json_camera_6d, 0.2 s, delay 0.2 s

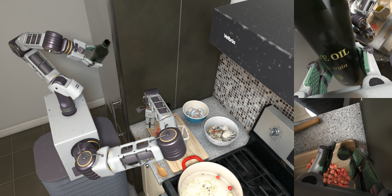R 21 146 1502, -2 69 72, 15 -71 68, 46. L -240 -195 1225, 73 22 64, -9 97 -22, 60. Camera 1192, -3 -73 -68
{"right": {"position": [0.021, 0.146, 1.502], "rotation": [-0.989, -0.119, 0.092, 0.150, -0.714, 0.684], "gripper": 0.046}, "left": {"position": [-0.240, -0.195, 1.225], "rotation": [0.671, -0.099, -0.734, -0.095, 0.972, -0.217], "gripper": 0.060}}

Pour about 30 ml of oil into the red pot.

{"right": {"position": [-0.002, 0.100, 1.432], "rotation": [-0.950, -0.290, -0.118, 0.156, -0.765, 0.625], "gripper": 0.085}, "left": {"position": [-0.224, -0.153, 1.226], "rotation": [0.648, -0.094, -0.756, -0.147, 0.958, -0.245], "gripper": 0.051}}
